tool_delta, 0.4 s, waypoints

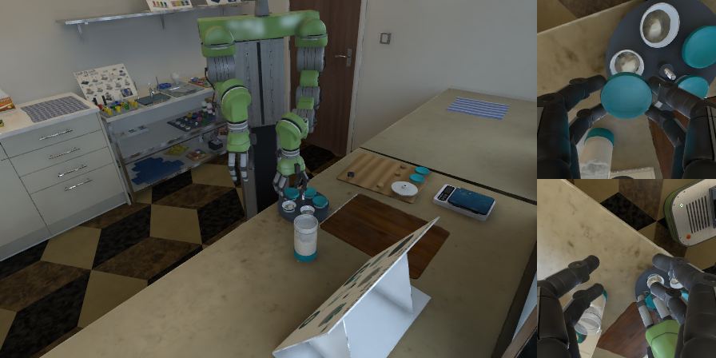R -108 525 874, 0 100 1, 16 -1 99, 57, tips 18 -37 146, 18 36 147, -18 36 147, -18 -36 147. L 52 650 927, 0 100 0, 88 0 47, 43, tips 19 29 146, 18 -30 146, -18 -30 146, -18 29 146. Base. Camera 759, -2 54 84, 100 5 0

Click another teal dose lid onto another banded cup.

R500500500500500500501t500500500i500500500m500500500r500500500 L516503545499501500483t499473490i501539483m501538483r501461483 B501500500
